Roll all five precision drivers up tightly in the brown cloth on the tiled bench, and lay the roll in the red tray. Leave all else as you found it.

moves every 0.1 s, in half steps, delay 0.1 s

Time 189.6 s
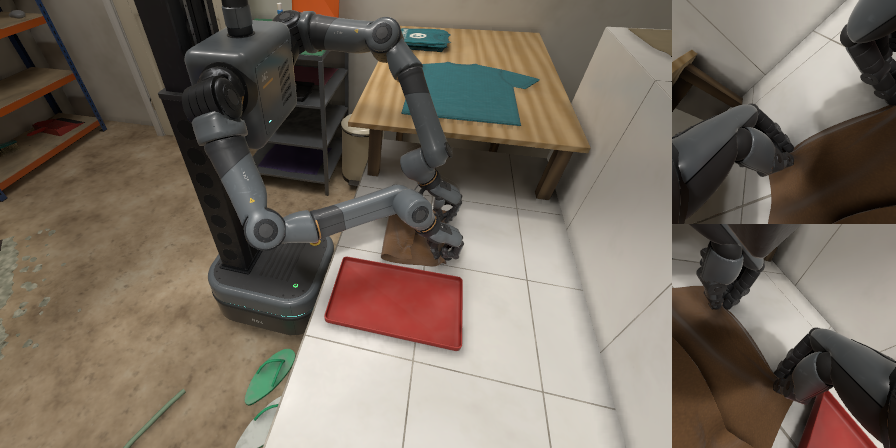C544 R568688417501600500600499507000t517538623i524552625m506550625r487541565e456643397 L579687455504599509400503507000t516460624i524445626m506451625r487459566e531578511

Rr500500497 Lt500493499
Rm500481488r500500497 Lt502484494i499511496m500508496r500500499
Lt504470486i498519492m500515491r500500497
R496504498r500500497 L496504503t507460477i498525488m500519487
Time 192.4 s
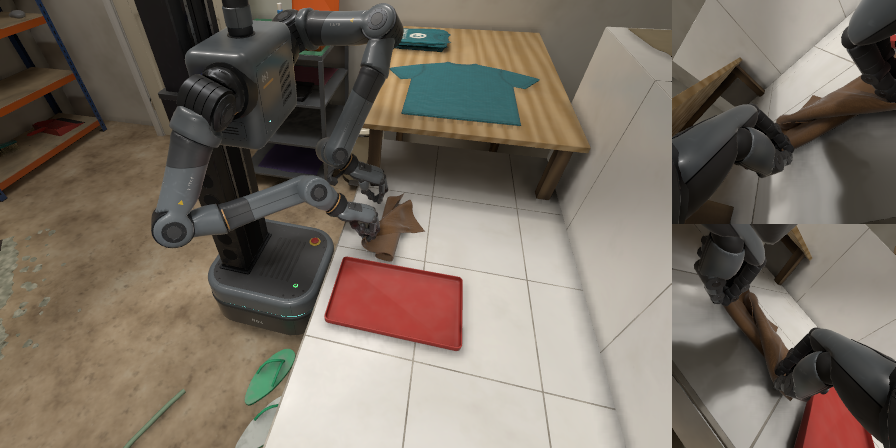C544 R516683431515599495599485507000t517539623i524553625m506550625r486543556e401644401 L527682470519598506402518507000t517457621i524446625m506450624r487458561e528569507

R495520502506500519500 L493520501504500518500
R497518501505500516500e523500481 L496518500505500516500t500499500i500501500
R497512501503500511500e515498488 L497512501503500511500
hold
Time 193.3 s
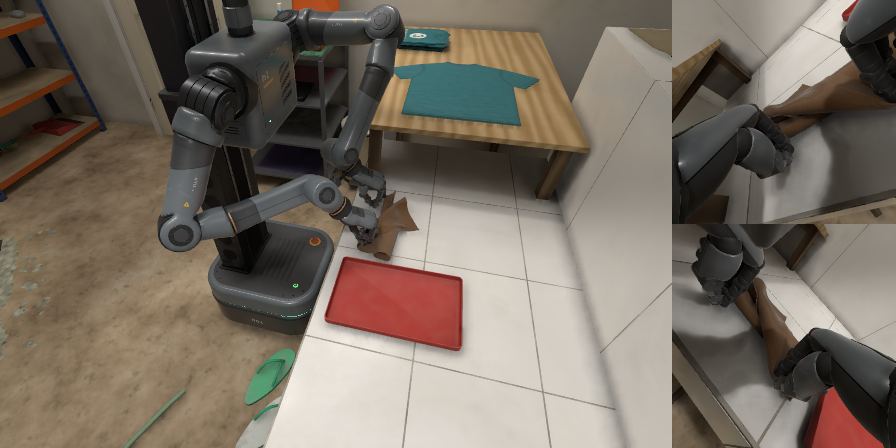C544 R515687432504600499600496507000t517539623i524553625m506550625r486543556e405644399 L525686470507599509400506507000t517457621i524447625m506449625r487458561e530570510

hold
L503496499500502500500m500501500
L506478501501512503500t500502500i500498500m500497500r500501501
L509458500501522507500t500513502i501488502m500487502r500501503
L512452499503526508500t500524502i502479501m500477501r500501505
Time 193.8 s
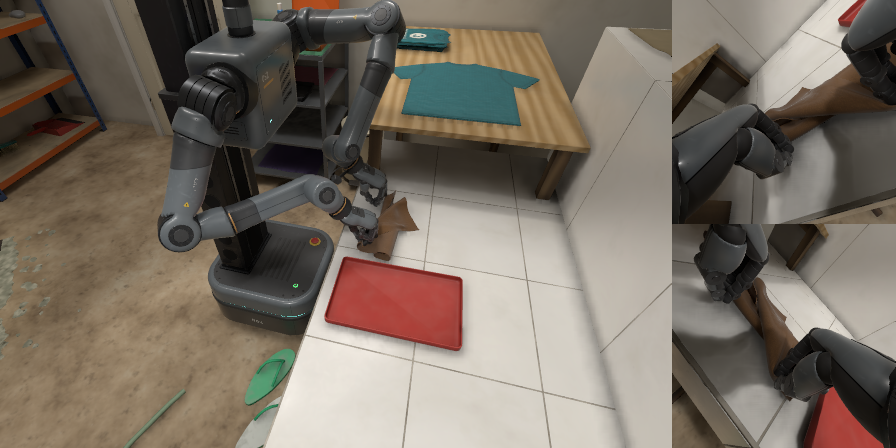C544 R515687432504600499600496507000t517539623i524553625m506550625r486543556e405644399 L527681470506599509401504515000t517460622i524443625m506445625r487459562e530564513

L514458494504528506500t500524501r500500505
L523472487503532504500i501487499m500486499r500500503
L531482480499536502500t500507500m500494499
L532488476499538502500t500502500i500497499
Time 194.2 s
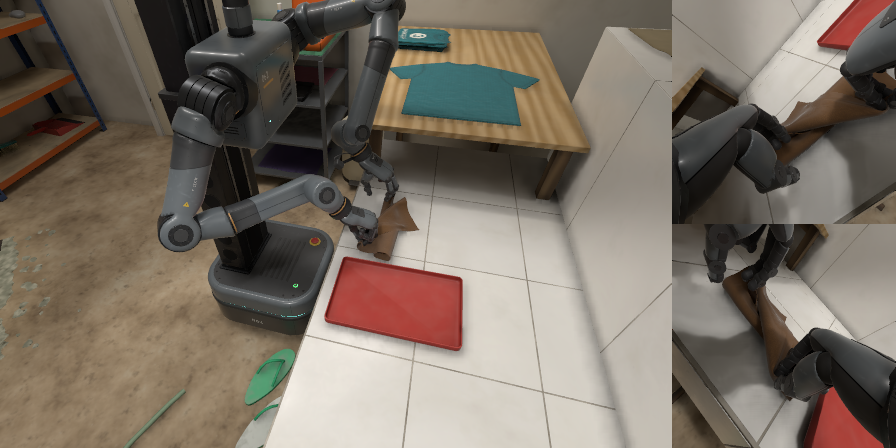C544 R515687432504600499600496507000t517539623i524553625m506550625r486543556e405644399 L531675467505599510407501538043t517484623i526424626m506424625r487460567e530555519

L534488477500538500500
L535490475500538500500t500499500
L533492474499536502500
L534496473497536501500i500501500
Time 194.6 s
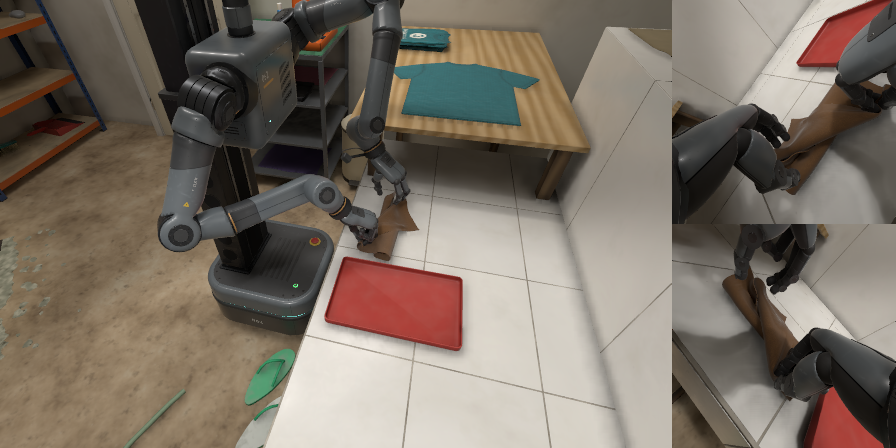C544 R515687432504600499600496507000t517539623i524553625m506550625r486543556e405644399 L539673462506599508422500562044t517483623i526423625m506424625r487460567e529551522

L535500466497536501500
L536508460497536501500
L535514455497538501500
L535518455499536502500
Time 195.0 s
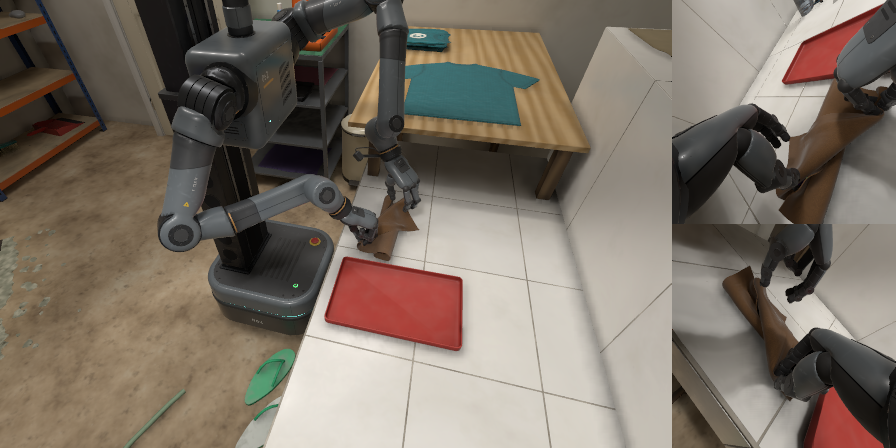C544 R515687432504600498600496507000t517539623i524553625m506550625r486543556e405644399 L547675454508600505442500581043t517483623i526424625m506424625r487460567e528552519

L535518455498536504500
L530514459496532503500
L524512467497526501500
L514506482497514501500
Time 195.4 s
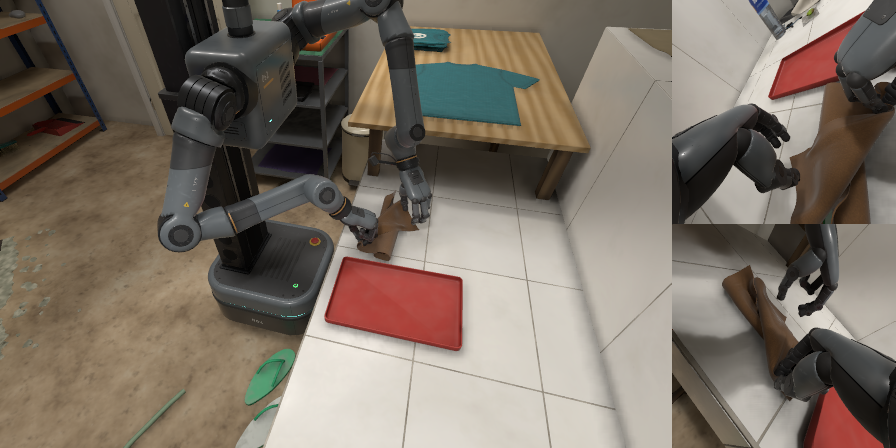C544 R515687432504600499600496507000t517539623i524553625m506550625r486543556e405644399 L553678446507600503462500593043t517483623i526424625m506424625r487460567e526555509

L505502494
L501500498500500500500
hold
hold
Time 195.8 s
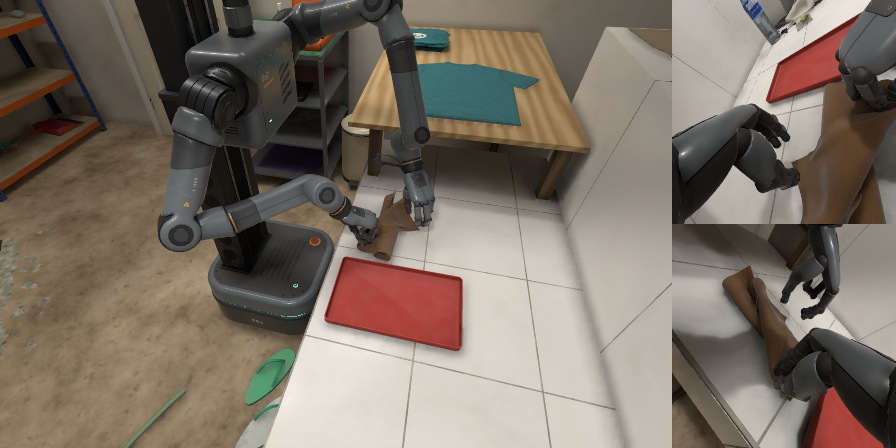C544 R515687432504600499600496507000t517539623i524553625m506550625r486543556e405644399 L554678445507600502464500593043t517483623i526424625m506424625r487460567e526556508

L499502502
L499518502499500502500
L500536500
L500540500499500502500
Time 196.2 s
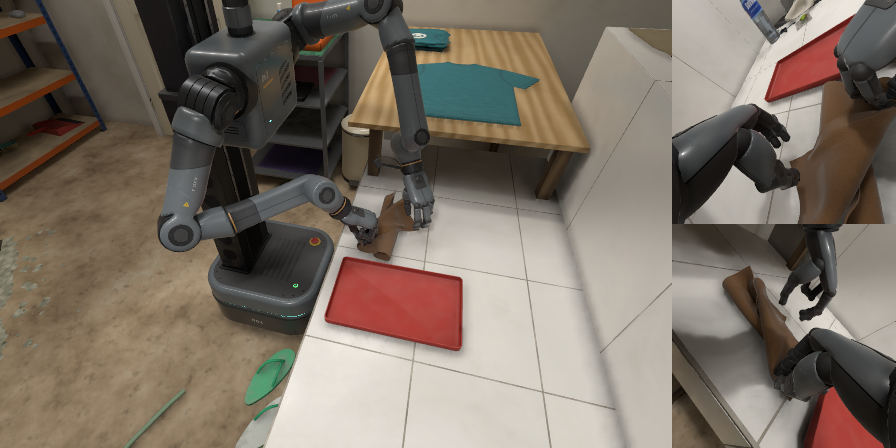C544 R515687432504600499600496507000t517539623i524553625m506550625r486543556e405644399 L554682445506600502464500593043t517483623i526424625m506424625r487460567e527559509

L502534501499498502500
L502526501
L500522500
L500516500
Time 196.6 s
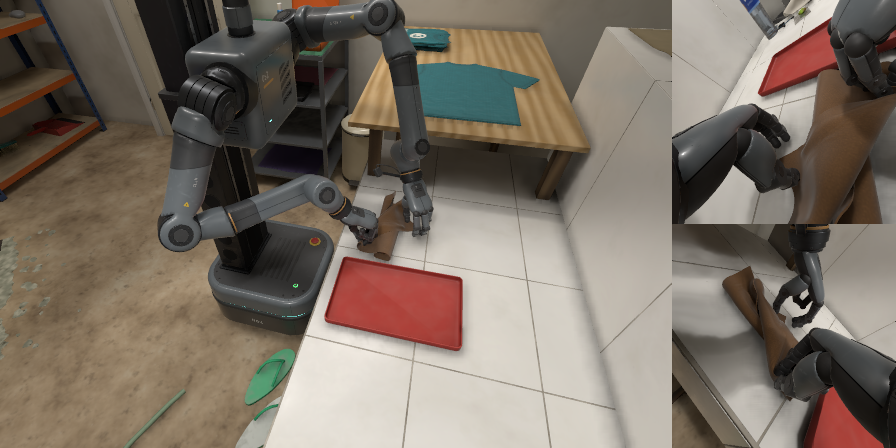C544 R515687432504600499600496507000t517539623i524553625m506550625r486543556e405644399 L554688444505600501464500593043t517483623i526425625m506424625r487460567e529565509

L499512502t500499500
L499510502i500499500
L499508502
hold
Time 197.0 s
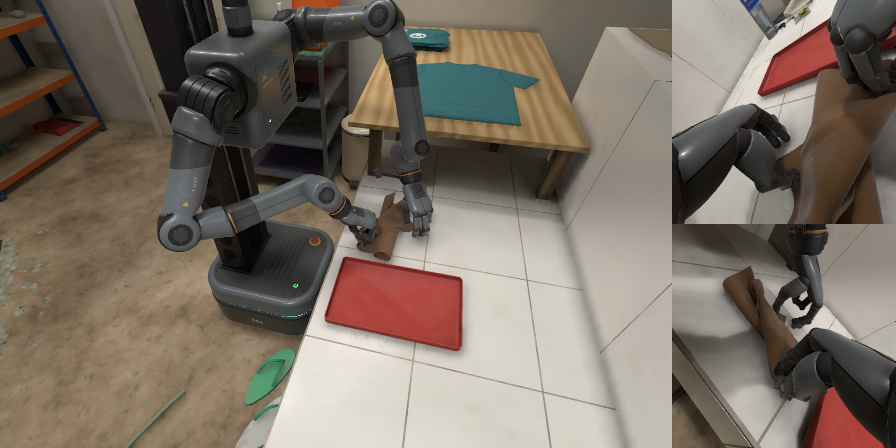C544 R515687432504600498600496507000t517539623i524553625m506550625r486543556e405644399 L554688445505600501463500593043t516483623i526425625m506424625r487460567e529565510

Lt501499501i500499500
hold
hold
L498508504t500495500i500504500m500505500
L496508507
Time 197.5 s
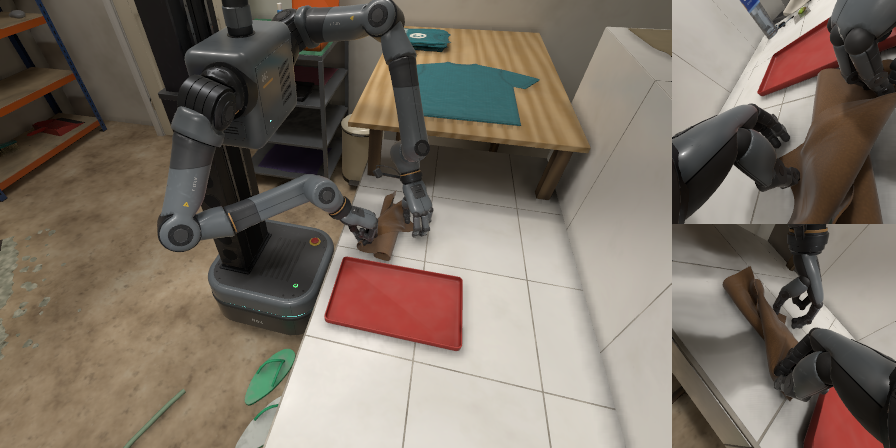C544 R515687432504600499600496507000t517539623i524553625m506550625r486543556e405644399 L554688445505600502463500593042t517482624i526424624m506424625r487460567e529565509

L497506510t500495500i500505500m500505500
L496506512t501495500i500504500m500505500
L496506512t500496500i500504500m500505500
L495506511t500496500i500504500m500505500
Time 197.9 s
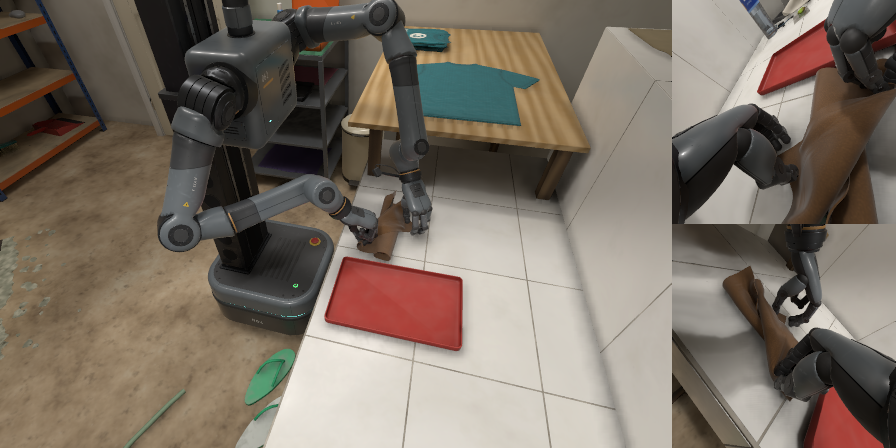C544 R515687432504600499600496507000t517539623i524553625m506550625r486543556e405644399 L553688447505600502463500593028t517475623i526430625m506431625r487460567e530565512

L496506512t500497500i500505500m500505500
L496506512t500497500m500505500
L495506511t500498500i500505500m500506500
L495506509t500497500i500505500m500506500
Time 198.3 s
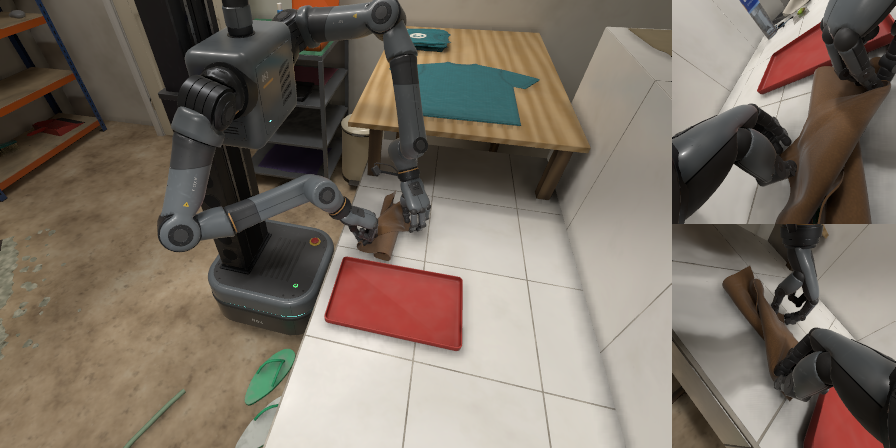C544 R515687432504600499600496507000t517539623i524553625m506550625r486543556e405644399 L553688448505600502464500593019t517471623i525433625m506437625r487460567e531565515

L498506508i500505500m500506500
L498508508t500497501i499506500m500506500
Lt500497501i499506500m500506500
L496508507t500496500i499507499m500506499
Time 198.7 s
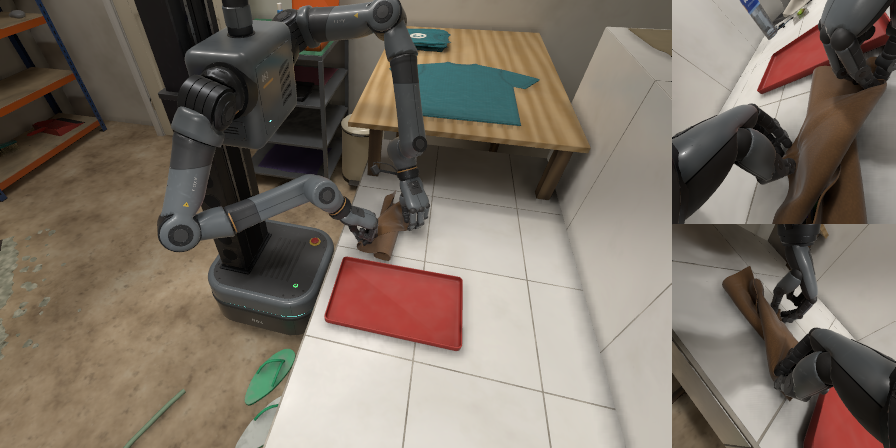C544 R515687432504600499600496507000t517539623i524553625m506550625r486543556e405644399 L552688449505600501463501593011t517468624i525437625m506444625r487460567e532566516

L497508505t500494499i499507499m500506499
L499506502t500494500i499506500m500506500
Li500505500
Lt500494500i499506500
